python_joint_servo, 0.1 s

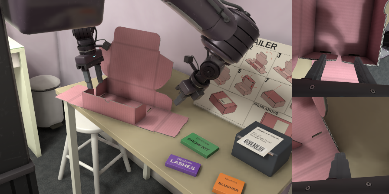R joints 52 20 -78 56 -58 5 24, 494 -11 54, -10 54 -83, 99 5 -9, 0. L joints 37 76 -85 120 -40 -25 51, 293 251 80, 10 -18 -98, -91 -42 -1, 57. Torso joints 921. Base. Camera -184 -638 551, 57 68 -47, 78 -62 5
right.servo_j([0.907, 0.342, -1.356, 0.979, -1.007, 0.082, 0.416])
right.gripper.move(0.000)
left.servo_j([0.654, 1.329, -1.487, 2.089, -0.701, -0.435, 0.897])
left.gripper.move(0.057)
torso.move(0.921)
base.move(0.000, 0.000, 0.000)

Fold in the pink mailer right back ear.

right.servo_j([0.930, 0.226, -1.370, 0.836, -0.990, 0.093, 0.408])
left.servo_j([0.639, 1.313, -1.501, 2.067, -0.681, -0.436, 0.886])
left.gripper.move(0.059)
torso.move(0.920)
